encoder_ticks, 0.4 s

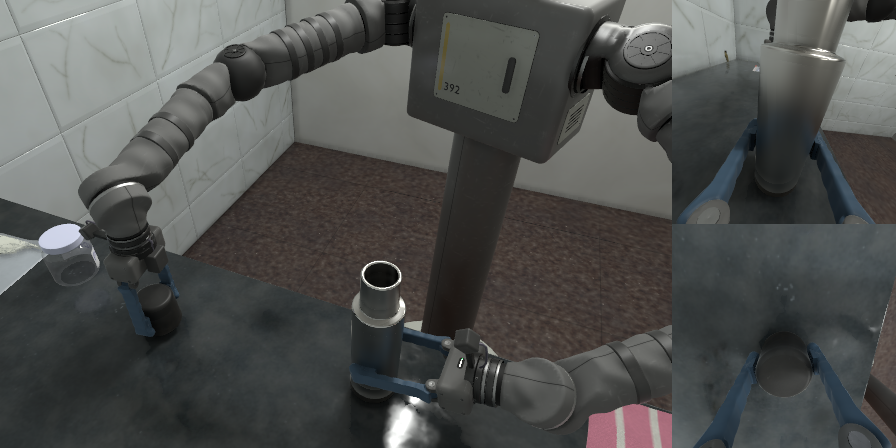R joints 82 20 -99 41 -114 92 -125, 705 -245 43, 0 -1 -100, -87 -49 0, 72. L joints 49 56 -79 94 -26 38 -119, 536 117 82, 27 -94 -22, -96 -28 0, 72. Camera 893 377 694, -57 -53 -63, -68 73 -1
2985,2272,925,2520,749,3096,627,72,2608,2685,1149,3120,1755,2479,697,72

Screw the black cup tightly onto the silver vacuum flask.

3078,2310,943,2684,714,3204,709,63,2608,2685,1149,3120,1754,2479,697,62
